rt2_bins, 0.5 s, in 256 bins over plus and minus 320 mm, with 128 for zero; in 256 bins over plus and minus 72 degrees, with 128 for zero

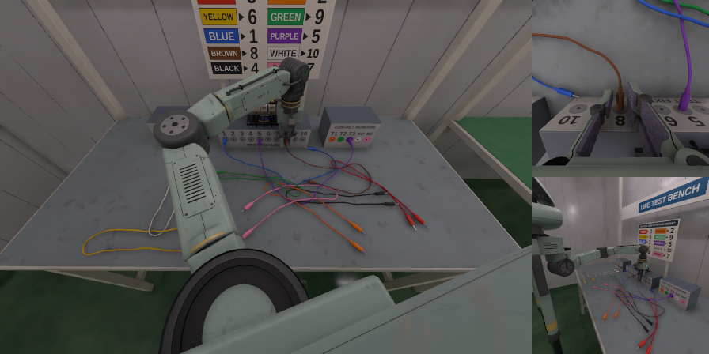R 724 -270 63, -3 1 -100, 31 95 0, 23. Base. Head -18 52. Camera 228 -23 528, 59 -19 -79, -31 -95 0

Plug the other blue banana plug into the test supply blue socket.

0 124 129 134 128 127 129 178 128 128 128 128 128
